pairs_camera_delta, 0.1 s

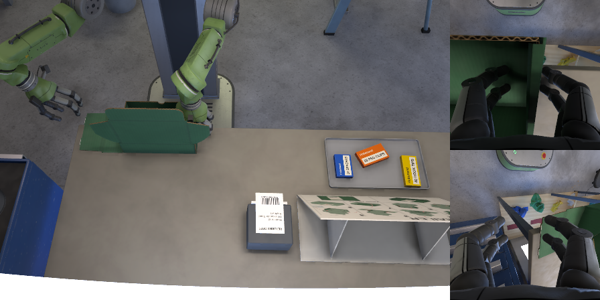R -513 -128 1245, 42 45 79, 91 -18 -38, 65, tips 19 -40 146, 18 41 146, -18 40 147, -18 -40 147. L -101 -68 1224, -2 46 89, 100 3 1, 53, tips 18 35 146, 18 -34 147, -18 -34 147, -18 35 146. Base. Camera 1898, 0 -45 -89

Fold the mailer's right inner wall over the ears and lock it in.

R: position x=-4 y=+19 z=+35 rotation rx=-0.5 ry=+1.2 rz=+0.0 grip=+1 index index_x=+0 index_y=+0 index_z=+0 middle middle_x=+0 middle_y=+0 middle_z=+0 ring ring_x=+0 ring_y=+0 ring_z=+0 | L: position x=+1 y=+4 z=+13 rotation rx=+0.3 ry=+1.6 rz=-1.0 grip=+10 thumb thumb_x=+0 thumb_y=+0 thumb_z=+0 index index_x=+0 index_y=-10 index_z=+3 middle middle_x=+0 middle_y=-11 middle_z=+2 ring ring_x=+0 ring_y=+0 ring_z=+0 | base forward=+0 left=+0 turn_left=+0.0
